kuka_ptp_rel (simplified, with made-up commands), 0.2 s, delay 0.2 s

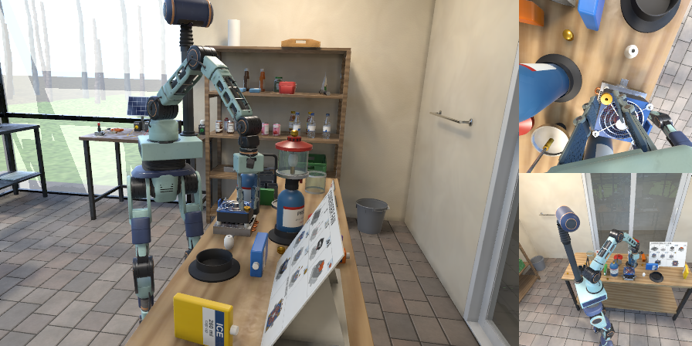R joints -24 50 -2 85 2 45 22, 555 222 123, 1 0 -100, 0 -100 0, 35. Torso joints 444. Base. Camera 1715 -203 573, -90 36 -26, 37 93 3

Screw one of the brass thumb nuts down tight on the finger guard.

PTP_REL {A1 4.12, A2 0.33, A3 5.79, A4 -0.04, A5 -5.63, A6 0.56, A7 -19.69}
